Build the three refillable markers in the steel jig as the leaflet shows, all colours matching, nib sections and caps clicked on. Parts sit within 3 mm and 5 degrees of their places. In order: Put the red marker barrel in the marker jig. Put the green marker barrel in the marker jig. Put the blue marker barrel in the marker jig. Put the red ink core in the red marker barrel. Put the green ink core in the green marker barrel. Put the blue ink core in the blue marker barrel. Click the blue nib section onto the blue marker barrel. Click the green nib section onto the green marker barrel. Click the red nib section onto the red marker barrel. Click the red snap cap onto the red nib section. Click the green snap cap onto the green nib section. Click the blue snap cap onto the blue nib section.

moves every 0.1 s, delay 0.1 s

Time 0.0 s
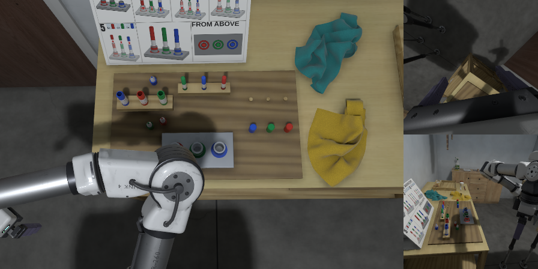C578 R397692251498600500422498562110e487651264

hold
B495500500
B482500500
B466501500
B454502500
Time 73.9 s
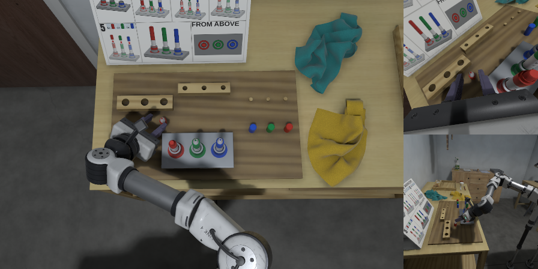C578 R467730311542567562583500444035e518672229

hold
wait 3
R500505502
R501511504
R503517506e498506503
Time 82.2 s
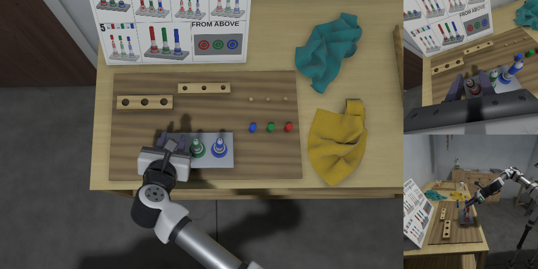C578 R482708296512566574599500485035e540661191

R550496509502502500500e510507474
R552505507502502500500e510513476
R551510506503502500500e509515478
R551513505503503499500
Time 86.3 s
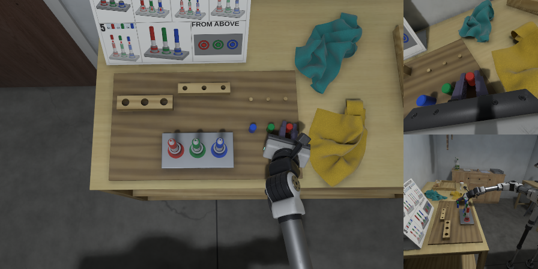C578 R559741311523556579596500472018e548694175

R499477500e501480500
R498470500
R490465498500499500500
R477461495
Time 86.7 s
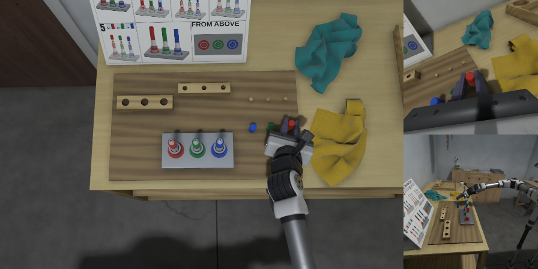C578 R558731310523556579596500472018e548687175

R465461493500498500500e499475493
R457465492500497500500e498475495
R452471491500497500500e498480496
R449475490500497500500e497483500
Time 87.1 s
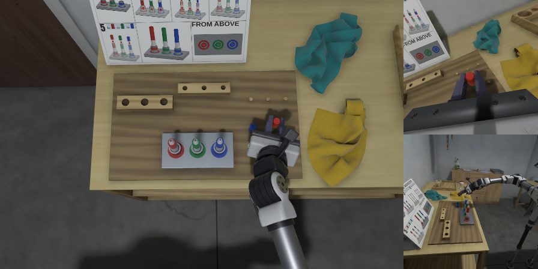C578 R542715307521556580597500475018e548677172

R448477490500497500500
R447480490500497500500
R446482490500497501500e496487509
R446484489500497500500e495485511
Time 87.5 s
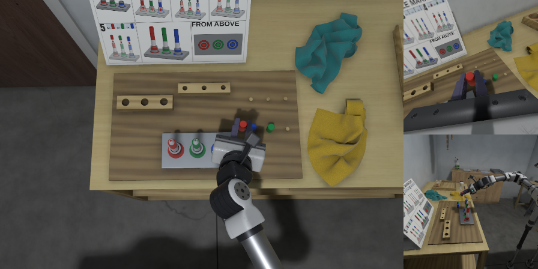C578 R520706303517556581598500479018e547671173

R445486489499497500500e495486514
R445488489499498500500e494488519
R445490490500498500500e493488522
R447494490500498500500e491489525
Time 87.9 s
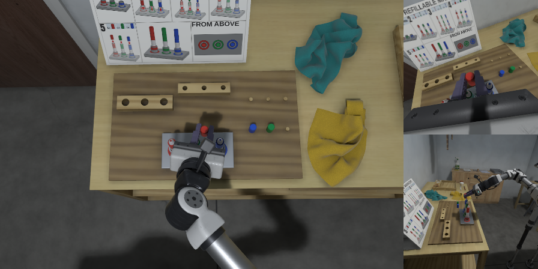C578 R497700298515556581598500483018e545665179

R455499491500498500500e491492524
R468503494e493496519
R482505497
R493503499
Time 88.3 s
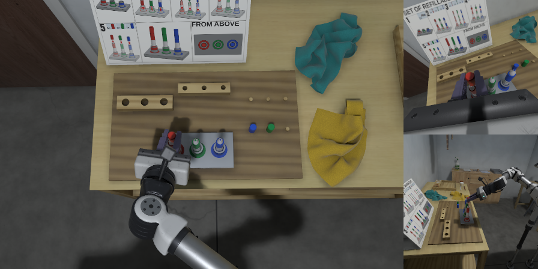C578 R480701295513556582599500485018e541662188

R498501499
hold
hold
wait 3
R500503500
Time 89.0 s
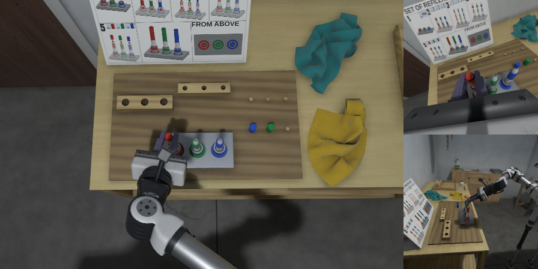C578 R479701295513556582599500485018e541662189

R499507500
R499512500
R500515500
R500515500
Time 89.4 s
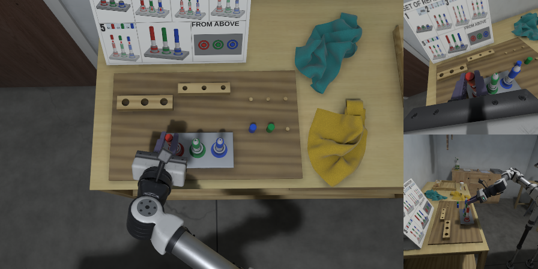C578 R479705295513556582599500485018e541664190

R500513500
R500511500
R500510500499500500500
R500510500
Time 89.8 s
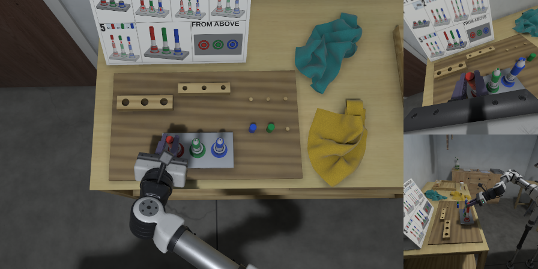C578 R479709295513556582599500485018e542667191

R501513501498500501500e499501502
R501513501e500501501
hold
hold
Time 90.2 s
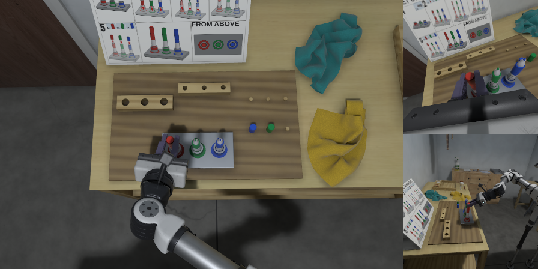C578 R479710295512555582599500485018e542667191

hold
R500507501
R500502500
R500497500499500500500
R500493500
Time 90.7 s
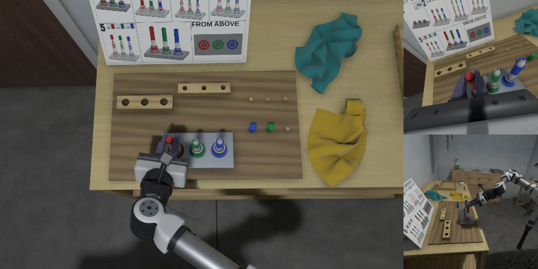C578 R479710295512556582599500485018e542667191

R500493500
hold
hold
R500503500
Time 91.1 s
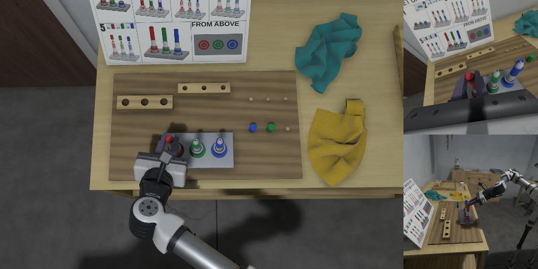C578 R479708295513556582599500485018e542666191

R500507500
hold
hold
R500500499
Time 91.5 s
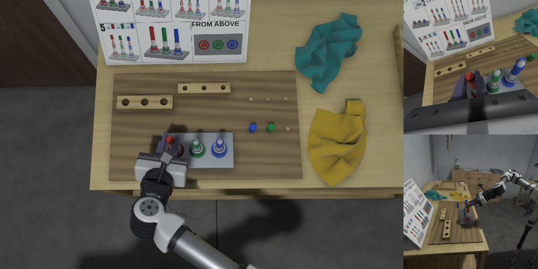C578 R479710295512556582599500485018e542667191

hold
R500500500500500500517
hold
hold
hold
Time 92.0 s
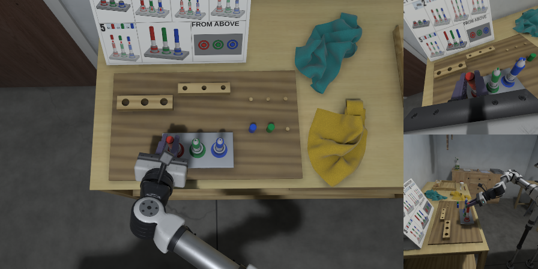C578 R479710295513556582599500485019e542667191

hold
hold
R500499500
R500492501
R503484503
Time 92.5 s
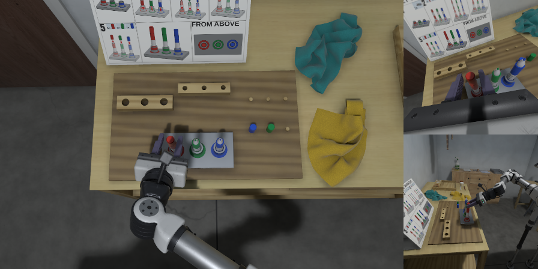C578 R479710295512556582599500485035e542667191

R515480506500501500500e500488489
R528480509e502489482
R540489509500502500500
R548500508500503501500
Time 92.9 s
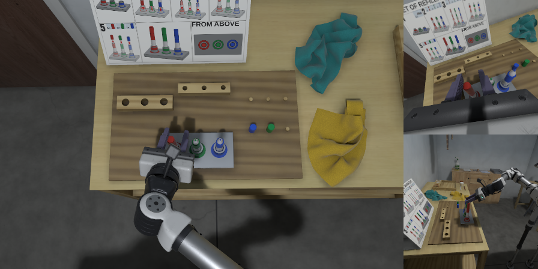C578 R485702297513556582599500484035e542663187

R551510507499504501500
R551513507500504500500e507510480
R550516506500504500500e506510482
R550518506500504500500e505513486
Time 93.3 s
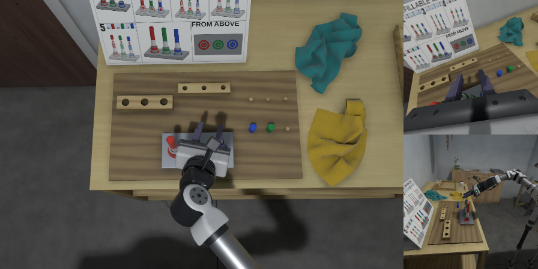C578 R505704300517557580598500479035e545667178

R549522506500504500500e505517489
R547525505500504500500e504516491
R544527505500504500500
R542530504500504500500
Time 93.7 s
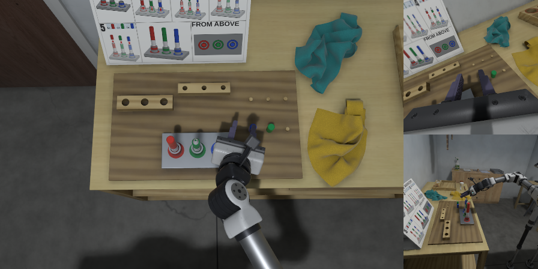C578 R526713303521557579596500474035e547673173

R536534503500503500500
R528536502500502499500
R516530502500502500500e501517502
R507522501e500511503
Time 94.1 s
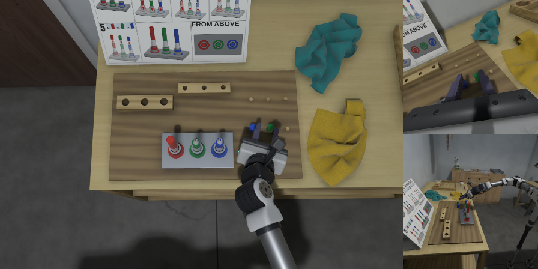C578 R542727304525557578595500469035e549683171

R502511500e500508502
hold
R501500500
hold
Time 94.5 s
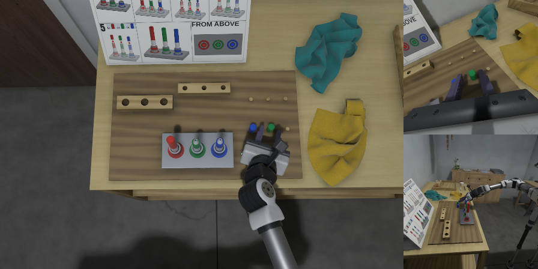C578 R544732305526557578595500468035e549686172

hold
hold
hold
R501505503
R503511507
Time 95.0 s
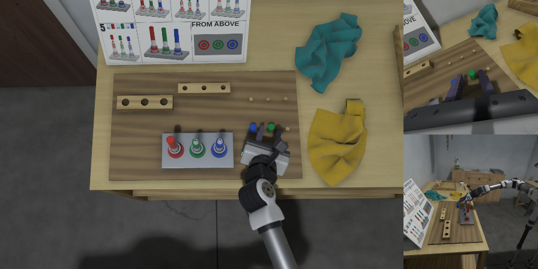C578 R544733305526557578595500468035e549686172

R504516511
R505516512
R503514511
R503510507
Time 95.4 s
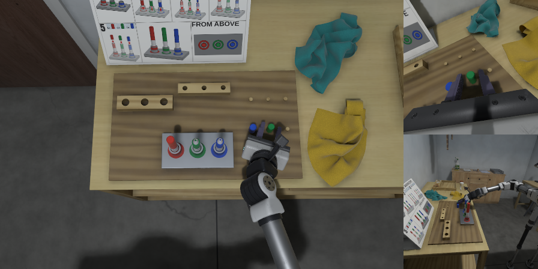C578 R546739309526557578595500468035e548691175

R501505504
hold
R500500500
hold
R500500500499500500465
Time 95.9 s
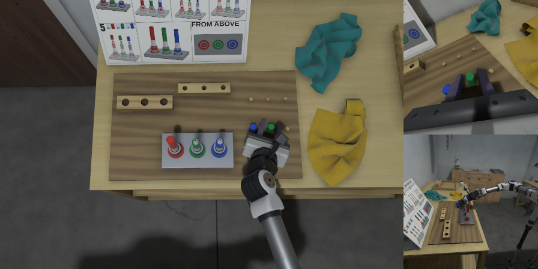C578 R546741311526557578595500468035e548693177

R500500500
hold
hold
hold
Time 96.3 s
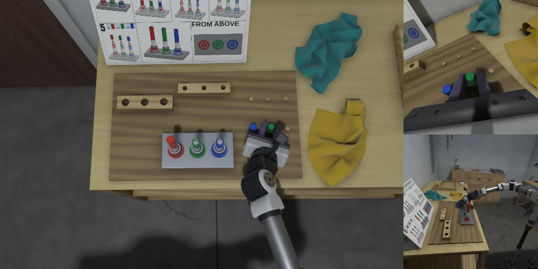C578 R546741311526558577595500468019e548692178

hold
R500498500
R500491500e501490500
R500482500
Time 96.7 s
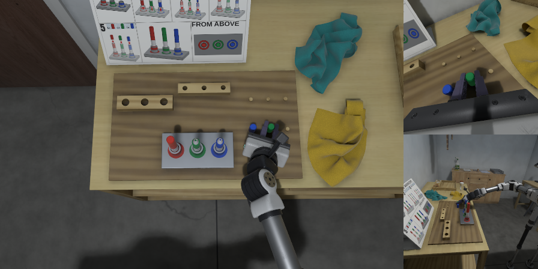C578 R546741311526558577595500468018e548692178

R499473500
R496465499
R486460495e499472497
R475456492500499500500e498468496
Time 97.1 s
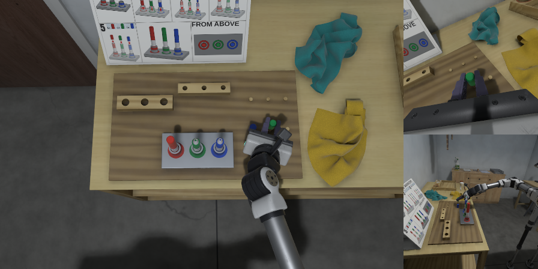C578 R545728310526558577595500468018e548685177

R466457490500498500500e498472494
R460463488500498500500e497476496
R455467487500498500500e496478499
R452470486e495478502
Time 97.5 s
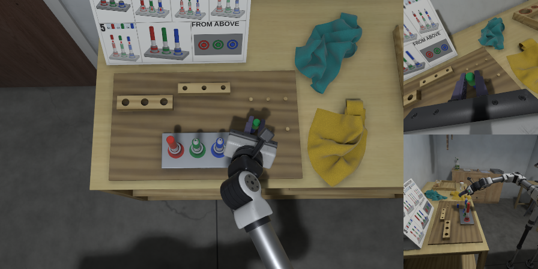C578 R529711306524558578596500471018e547673175

R451474485500498500500e495481503
R449478485500498500500e494481507
R449483485500498500500e493483511
R451489486e493486514
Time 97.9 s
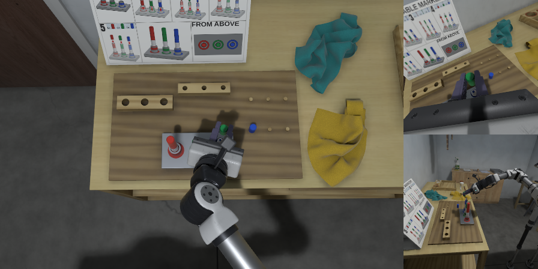C578 R508701299522557579596500473018e545664176

R463498489500499500500e495493513
R477505494
R490506497
R496503499
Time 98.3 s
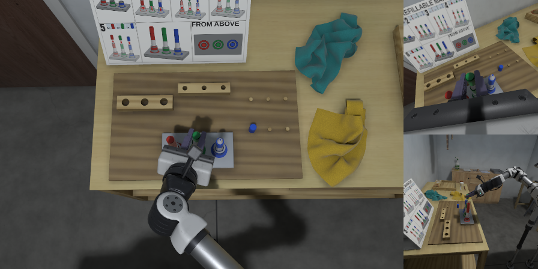C578 R494701295521557579597500474018e543661181

hold
hold
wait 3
R500504500
R500508500
